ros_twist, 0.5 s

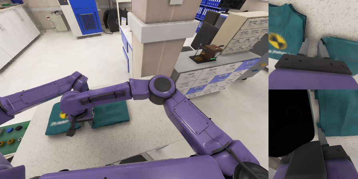R 326 240 37, -3 14 -99, 14 -98 -14, 32. L 442 260 36, -3 14 -99, 14 -98 -14, 31. Base. Head -5 50. Camera 127 -6 539, 64 -6 -77, -9 -100 0

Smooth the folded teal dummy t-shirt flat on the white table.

right_twist: {linear: {x: -0.001, y: -0.017, z: 0.024}, angular: {x: -0.12, y: -0.03, z: 0.00}}
right_gripper: {position: 0.040}
left_twist: {linear: {x: 0.006, y: -0.019, z: 0.027}, angular: {x: -0.10, y: -0.03, z: -0.02}}
left_gripper: {position: 0.040}
cmd_vel: {linear: {x: 0.000, y: 0.000}, angular: {z: 0.000}}
head: {pan: 0.00, tilt: 0.00}
